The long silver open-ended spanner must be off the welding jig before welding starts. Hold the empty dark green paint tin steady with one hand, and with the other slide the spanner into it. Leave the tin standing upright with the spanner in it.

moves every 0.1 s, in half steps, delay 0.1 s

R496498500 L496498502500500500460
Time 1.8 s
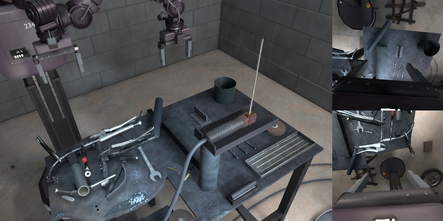C540 R408615437500600500414500449110e329524437 L503632488500600500586500551110e457545546

L496500494496500500460
L492502482488500500460
R498500502 L490506468478500502460
L489510454468500504460
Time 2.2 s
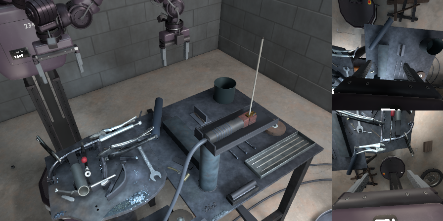C540 R408615437500600500414500449110e329524437 L502633485499600494586504551085e457547548

L485512446464502503460
L485510442462502501463
L485508440460500501500
L483508442462500503500
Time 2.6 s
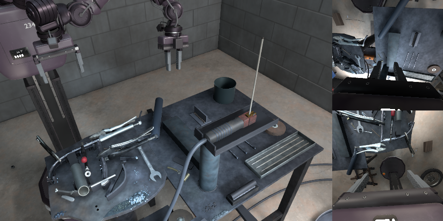C540 R409615437500600500414500449110e329524437 L500635473497594467586519547027e460558557

L483508444462502503500
L485508442462502503500
L485506442462502503500
L485506442462500501500
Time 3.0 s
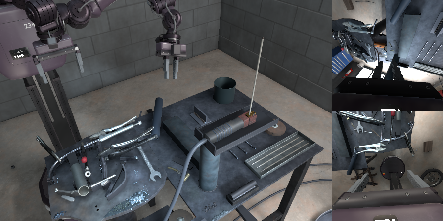C540 R408615437500600500414500449110e329524437 L497638460494581442586534538026e460570564

L481510430470500502500
L477514410486502500500
L479514410504502498500
L483512428520500498500
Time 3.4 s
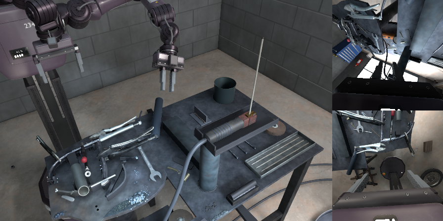C540 R408615437500600500414500449110e329524437 L493640442492570429586540531026e465579562

L485510446526500496500e546624389
L483508454528502496500e532586380
L483504456526502494500
L481504456526502494500e518506390
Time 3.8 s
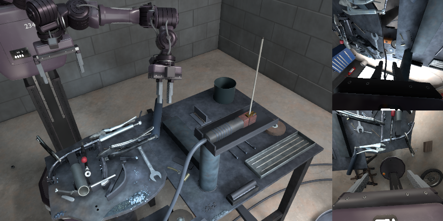C540 R409615437499600500414500449110e329524437 L491643430493582443587533537026e474603540

L483504456526502496500e515462404
L487502458524500496500e511440416
L489504460524500496500e503434418
Re508502500 L485506454526500496500e493426402
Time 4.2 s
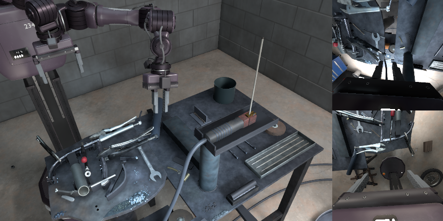C540 R408615437499600500414500449110e329524438 L488645420495592460588523541026e478598519

R496498502 L483506446530500496500e476418378
L483508442534502494500e454418363
L483510444532502494500e434430359
L479514446530500494500e412452359
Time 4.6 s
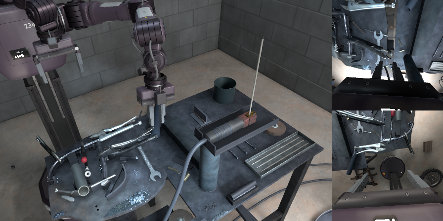C540 R408615437499600500414499449110e329524438 L485647407497598483589511544026e473581494

L469534448524500494500e402480367
L457556449518500494500e402514385
L459558463e433530425
L468546480e466520466
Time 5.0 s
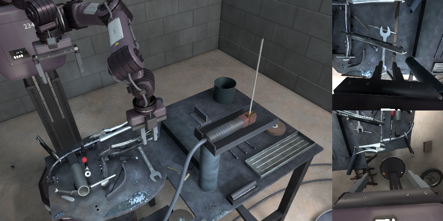C540 R408615437500600500414500449110e329524438 L478656395500600500589500545026e453575467

L484526496500500500500
L492508504
R498498502
L494500504
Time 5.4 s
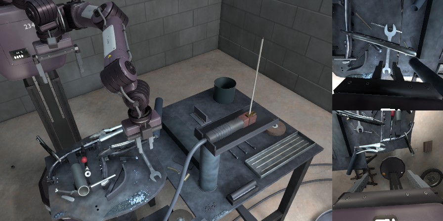C540 R408615437500600500414500449110e329524438 L475661394500600500589500545026e450578463

hold
L496502502
L498512504
L496526506
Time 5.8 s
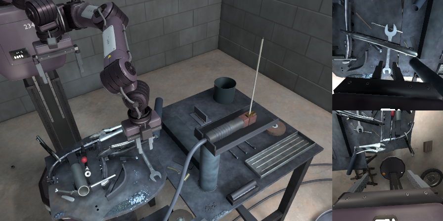C540 R408615437500600500414500449110e329524438 L475661393500600500589500545026e450578463

L496544508
L496558508500498500500
L496556506
L494544504
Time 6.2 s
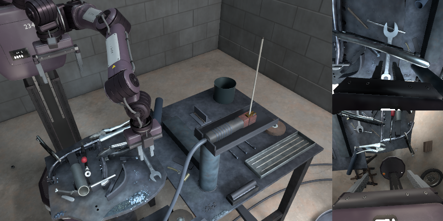C540 R408615437500600500414500449110e329524438 L475670394500600500589500546026e451583464

L494530504
L496522504
L496512504
hold
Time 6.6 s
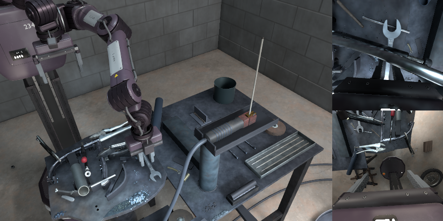C540 R408615437500600500414500449110e329524438 L475679394500600500589500546026e451587463

L496502504
hold
L496502504500498500474
hold
hold
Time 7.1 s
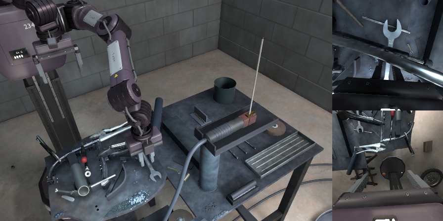C540 R408615437500600500414500449110e329524438 L475679394500600500588500547026e451588463

hold
hold
hold
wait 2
R500500500500500498460 L510492508
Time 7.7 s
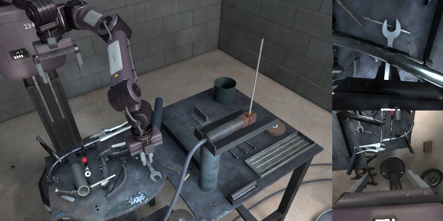C540 R408615437500600500414500449110e329524438 L475679395500600500588500547013e451588463

R502500500500500496460 L528484516
R504500502500498494460 L560480531
R506502504500498492500 L579478543498502500500
R510502504500498490460 L577460547494506498500
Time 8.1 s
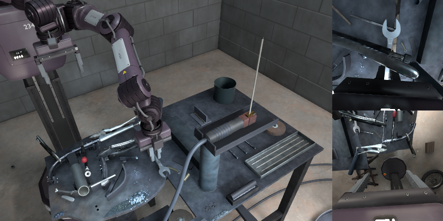C540 R410615437503600500414502448097e328524437 L485676399500600500589500546013e453587465

R514502504500496488460 L561438545490512498500e541456551
R516504502500496486460 L531414536486520498500e547438571
R514504502500496486471 L504400528482526498500e545438585
R514504502502496486500 L488406524480528498500e537448587
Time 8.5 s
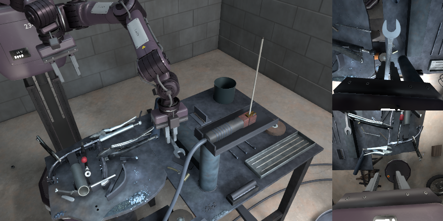C540 R414617437512599501416510446040e327525434 L496662407501600491593503535013e463578478

R516504502502496484500 L480424524478530498500
R518504500500498484500 L476448524478530500500
R520504502500498484500 L472470524478530500500
R520504502500496486500 L470484526476530498500
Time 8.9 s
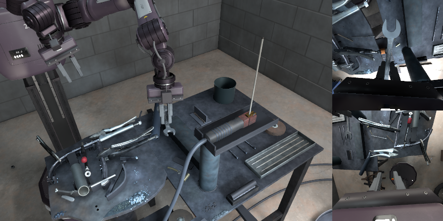C540 R418618438523597502419520444032e326526430 L492648412498597474599505513013e472569499

R518504502500496486500 L466490526476530498500
R516502502500496484500 L464494525478530498500
R516502502502496484500 L464494525478530498500
R516504502502496484500 L464494525478530498500
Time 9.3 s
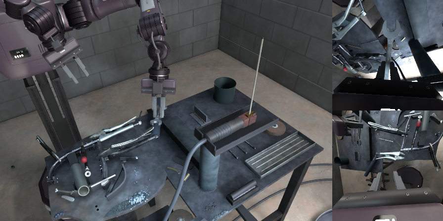C540 R423619438533594503424529442032e325528427 L485646417492591459599503489013e476573518

R516504502500496486500 L464494527478530500500
R518504502500496486500 L464494527476530500500
R518502502500496484500 L466494528476530498500
R516502502500496484500 L464494527478530498500
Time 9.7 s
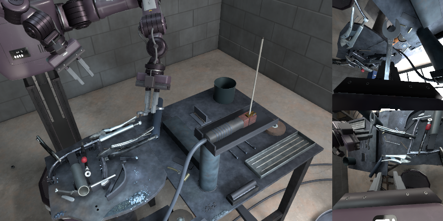C540 R427620439543590505429537440032e325529424 L478645423483582446594498466013e476579533

R516502502500498484500 L462492527478530498500
R516504502502498484500 L462492527478530498500
R516504502502496486500 L464494529478530498500
R518504502500496486500 L464494529476530498500
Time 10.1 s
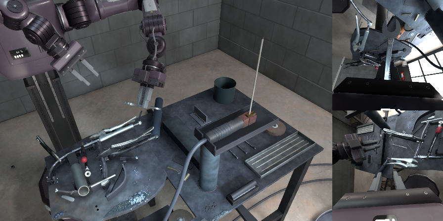C540 R432621439553584507436546439032e325532421 L471644429471573438584488447013e474586545

R518502502500496486500 L464494531476530498500
R514502502500496486500 L462494531478530498500
R512500502500496486500 L462492529478530498500
R510500502500498488500 L464494529478530498500
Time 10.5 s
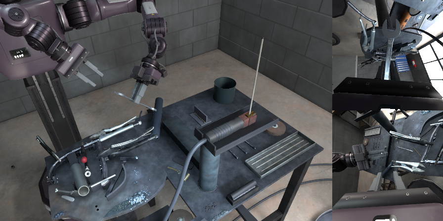C540 R436622439561578509443552437032e325534418 L463643435457562434569476432013e470591554

R508500500500498492500 L466494530478528500500
R506500502500498494500 L470494526482522500500
R504500502 L480496518488516498500
R500500500500500498500 L488496510
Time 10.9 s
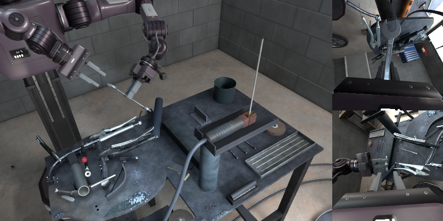C540 R438622440566575510447556436032e326536416 L457643441445553435555465425013e467594559

hold
L496498500500500500500
R496498502 L498498500
hold
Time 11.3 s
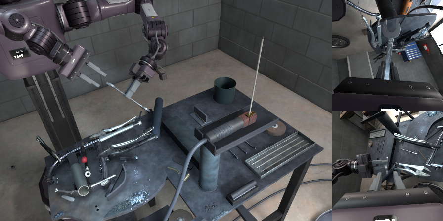C540 R439622439566574510447556436032e326536416 L456642442444552436554463424013e467594560

hold
R494498502 L496498502
L494496504
R494496502
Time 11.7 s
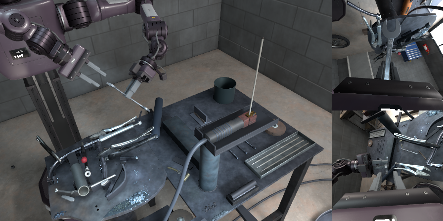C540 R438622440566574510447556436032e326536416 L456642442444552436554464424013e467594560

hold
L498498500
hold
R504506502
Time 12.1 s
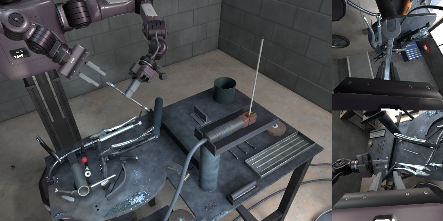C540 R438622440566574510447556436032e326536416 L456642442444552436554463424013e467594560

R514518504
R526532504
R536542507
R538542507
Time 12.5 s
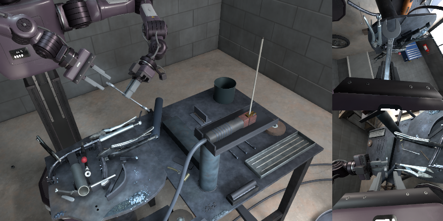C540 R443627440566575510447556436032e331538416 L456642442444552436554464424013e467594560

R528532506500498498500
R514518504
hold
hold
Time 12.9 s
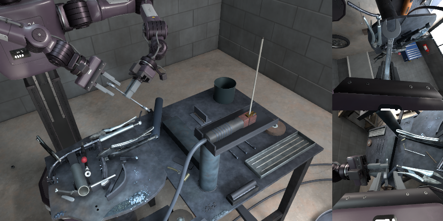C540 R449634441566574511448556436032e339543416 L456642442444552436554464424013e467594560

R496498500500500500468
hold
hold
hold
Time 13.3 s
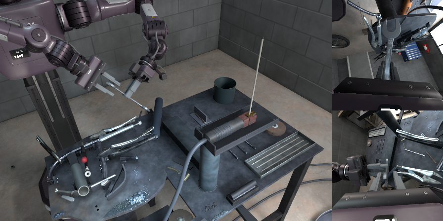C540 R449634441566574511448556436032e339543416 L456642442444552436554464424013e467594560

R496498502
hold
hold
hold
hold
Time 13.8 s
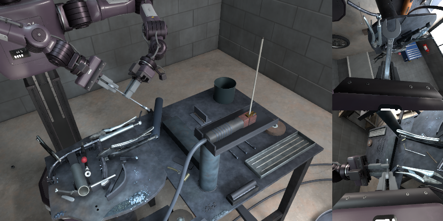C540 R449633442566574511448556436007e339543416 L456643442444552436554464424013e467594560

hold
L498496502500502500511
hold
hold
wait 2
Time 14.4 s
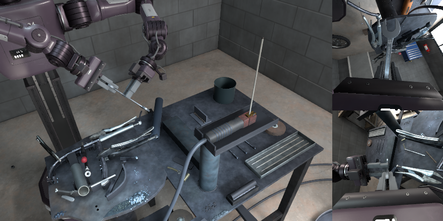C540 R448634441566574511447556436007e339543416 L456642442444552436553464423024e467594559

hold
L502492508500500500512
L514482522
L533480540502500494500
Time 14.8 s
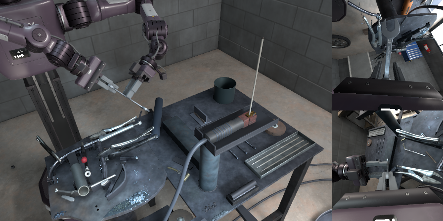C540 R449634441566574511448556436007e339543416 L456642442444552436553464423036e467594560

L551486557506498484500e488514518
L559500563508498476500e490514516
L559518559512500468500e494504508
L555530555515500464500e498500506
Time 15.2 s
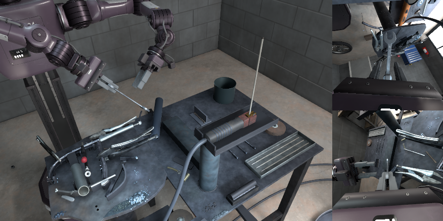C540 R449634441566574511448556436007e339543416 L467639453450560437550461423036e463597565

L555530551515500464500e494502506
L555530553515500464500
L557530555517500464500
L557528555517498464500
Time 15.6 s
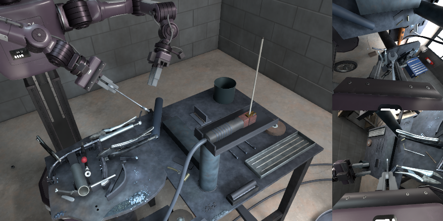C540 R449634441566574511448556436007e339543416 L478645463466575443541457419036e461598567

L557528555515498464500e486488518
L561530557515498464500e488482518
L567532563517500464500e492482514
L573532569518500466500
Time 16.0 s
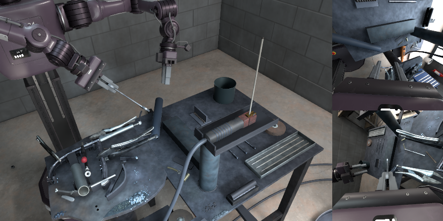C540 R449634441566574511448556436007e339543416 L493653477491588453529457414036e458596571

L575534573520498470500
L577534575522498472500
L577534575522498476500
L577534577520498478500
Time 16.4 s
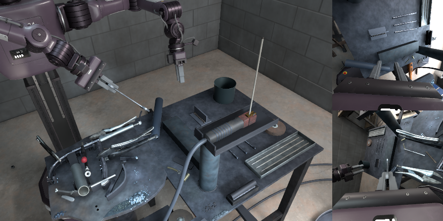C540 R449634441566574511448556436007e339543416 L510661493512594467520465408036e456594573

L577534577520498478500e504500494
L577534577522498478500
L577532575522498480500
L577532575522498480500
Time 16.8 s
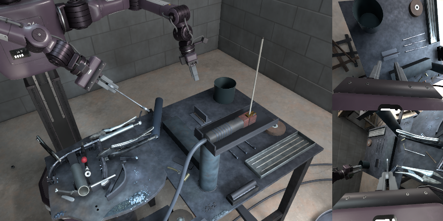C540 R449634441566574511448556436007e339543416 L528669510527595483517478404036e457593573

L577532577522498478500
L577532577520498478500
L577532575518498480500e518502480
L575532573516500484500e522506472
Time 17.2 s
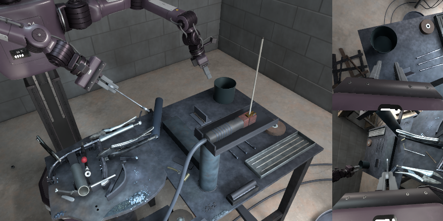C540 R449634441566574511448556436007e339543416 L546676527541591499516492402036e459591570

L573534571512500486500e529504464
L561530561508500490500e529504460
L543524545
L528512526
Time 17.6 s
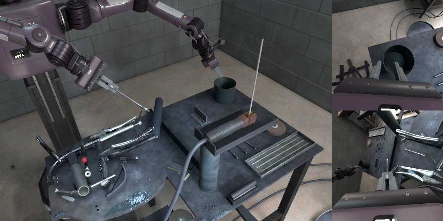C540 R449634441566574511448556436007e339543416 L562684542549587508515500401036e464592564

hold
L498498502
hold
hold
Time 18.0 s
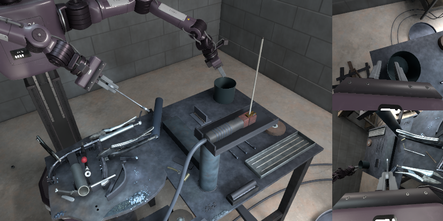C540 R449634441566574511448556436007e339543416 L566686546549587508515500401036e466593561

hold
hold
L496496498
hold
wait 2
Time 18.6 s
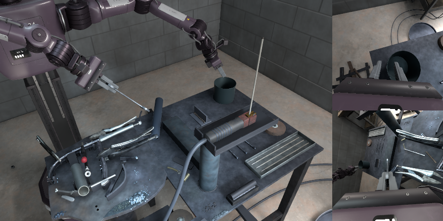C540 R449634441566574511448556436007e339543416 L565686545549587508515500401036e466593561

L504510498
L508524496
L506536496
L500542500
